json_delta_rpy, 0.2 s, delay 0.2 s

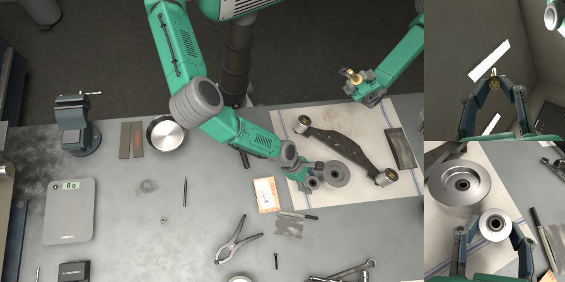R 654 -41 43, 55 44 -71, 62 -78 0, 50. L 492 46 417, 0 -64 77, 0 -77 -64, 19. Base. Camera 684 -434 1010, -31 14 -94, 41 91 0

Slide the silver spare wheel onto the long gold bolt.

{"right": {"position": {"x": 0.2, "y": 0.1, "z": 3.9}, "rotation": {"roll": 0.4, "pitch": -0.2, "yaw": 0.0}, "grip": 0.35}, "left": {"grip": 0.00}}
